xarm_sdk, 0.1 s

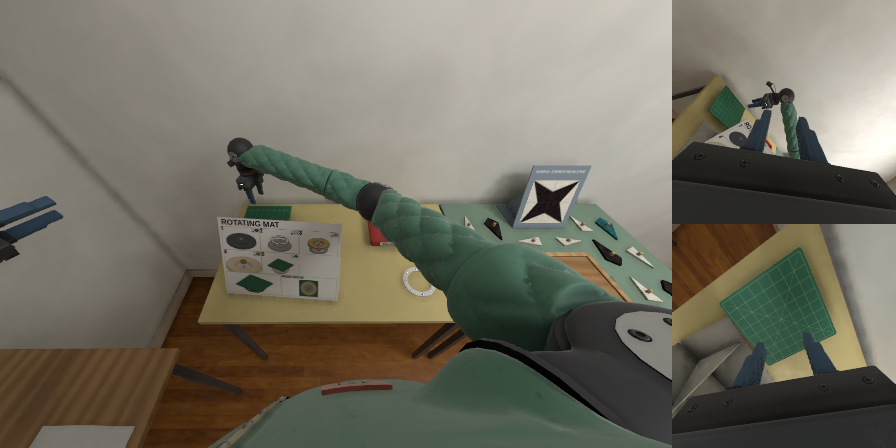R 899 128 194, 0 0 -100, 86 -51 0, 52. L 592 469 492, 81 -56 -17, -15 -47 87, 36. Base. Head -14 48. Camera 138 -12 815, 64 -17 -75, -25 -97 1
right.set_servo_cartesian([899.0, 128.2, 194.0, 179.7, -0.1, 59.1])
right.set_gripper_position(399)
left.set_servo_cartesian([591.9, 468.7, 492.2, 100.8, -28.0, 50.2])
left.set_gripper_position(276)
base.move(0.0, 0.0, 0.0)
head.move(-14.3, 48.0)

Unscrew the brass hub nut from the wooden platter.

right.set_servo_cartesian([899.0, 128.3, 193.9, 179.8, -0.1, 59.1])
left.set_servo_cartesian([617.1, 450.8, 447.6, 103.5, -25.0, 45.9])
